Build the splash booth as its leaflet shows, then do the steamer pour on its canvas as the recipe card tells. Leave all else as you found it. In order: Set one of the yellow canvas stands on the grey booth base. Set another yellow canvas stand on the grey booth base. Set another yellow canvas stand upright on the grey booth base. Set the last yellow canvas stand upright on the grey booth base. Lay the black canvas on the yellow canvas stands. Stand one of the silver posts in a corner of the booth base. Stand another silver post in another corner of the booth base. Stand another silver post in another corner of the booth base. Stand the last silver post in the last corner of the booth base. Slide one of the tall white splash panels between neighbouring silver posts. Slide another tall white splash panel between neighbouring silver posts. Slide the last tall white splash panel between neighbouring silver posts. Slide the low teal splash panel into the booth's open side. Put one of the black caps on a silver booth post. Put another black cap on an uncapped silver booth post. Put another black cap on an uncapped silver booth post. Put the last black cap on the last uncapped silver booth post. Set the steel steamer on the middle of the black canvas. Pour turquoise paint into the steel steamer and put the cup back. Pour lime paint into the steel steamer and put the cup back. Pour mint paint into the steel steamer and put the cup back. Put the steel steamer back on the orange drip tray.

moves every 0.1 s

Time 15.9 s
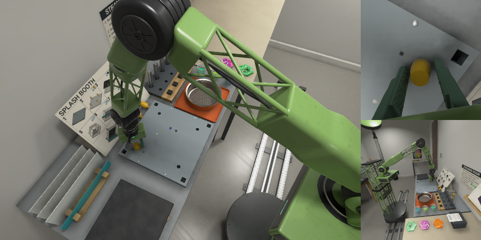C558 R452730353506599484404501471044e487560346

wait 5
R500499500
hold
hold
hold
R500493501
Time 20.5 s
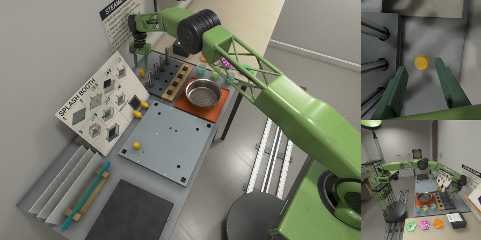C558 R446719474495594466401500513047e518614415

R499523497
R499522497
R500519497
R500514497
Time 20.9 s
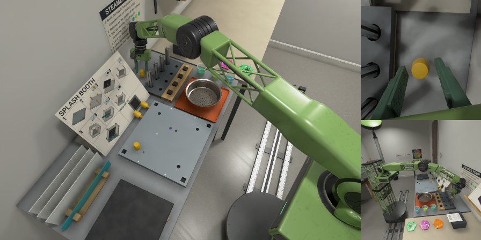C558 R446728473495594466401500513047e517620415

R500511498
hold
R500502500
R500500500500500500460
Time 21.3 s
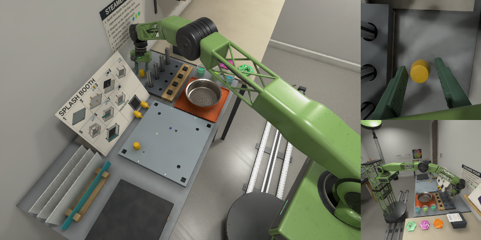C558 R445730473495594466401500513047e517622415

R500501500500500500460
R500501500500500500460
R500499500500500500468
hold
